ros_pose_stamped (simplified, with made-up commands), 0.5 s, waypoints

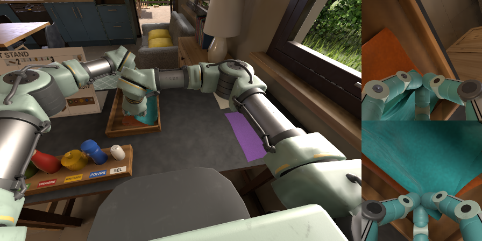R 551 113 70, 43 23 -88, -90 12 -41, 2, tips 0 -10 147, 8 3 146, -8 3 146. L 762 109 69, 55 -1 -83, 83 0 55, 2, tips 0 9 146, 7 -3 146, -9 -4 147. Base. Head -10 48. Camera 105 -13 484, 65 -12 -75, -17 -98 0
right_pose: {position: {x: 0.5505, y: 0.1133, z: 0.0698}, orientation: {x: -0.662, y: 0.707, z: -0.065, w: 0.241}}
right_gripper: {position: 0.0023}
right_thumb: {thumb_x: 0.0000, thumb_y: -0.0103, thumb_z: 0.1468}
right_index: {index_x: 0.0079, index_y: 0.0027, index_z: 0.1458}
right_middle: {middle_x: -0.0081, middle_y: 0.0033, middle_z: 0.1461}
left_pose: {position: {x: 0.7621, y: 0.1093, z: 0.0688}, orientation: {x: 0.679, y: 0.675, z: 0.201, w: 0.209}}
left_gripper: {position: 0.0024}
left_thumb: {thumb_x: 0.0000, thumb_y: 0.0092, thumb_z: 0.1460}
left_index: {index_x: 0.0075, index_y: -0.0032, index_z: 0.1461}
left_middle: {middle_x: -0.0093, middle_y: -0.0045, middle_z: 0.1467}
base: {forward: 0.0000, left: 0.0000, turn_left: 0.000}
head: {pan: -0.174, tilt: 0.839}

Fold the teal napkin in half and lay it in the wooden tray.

right_pose: {position: {x: 0.5510, y: 0.1541, z: 0.0529}, orientation: {x: -0.654, y: 0.707, z: -0.056, w: 0.263}}
right_gripper: {position: 0.0000}
right_thumb: {thumb_x: 0.0000, thumb_y: -0.0094, thumb_z: 0.1465}
right_index: {index_x: 0.0042, index_y: 0.0025, index_z: 0.1442}
right_middle: {middle_x: -0.0042, middle_y: 0.0021, middle_z: 0.1444}
left_pose: {position: {x: 0.7624, y: 0.1490, z: 0.0509}, orientation: {x: 0.687, y: 0.667, z: 0.224, w: 0.182}}
left_gripper: {position: 0.0000}
left_thumb: {thumb_x: 0.0000, thumb_y: 0.0073, thumb_z: 0.1452}
left_index: {index_x: 0.0041, index_y: -0.0018, index_z: 0.1444}
left_middle: {middle_x: -0.0038, middle_y: -0.0026, middle_z: 0.1444}
head: {pan: -0.176, tilt: 0.839}
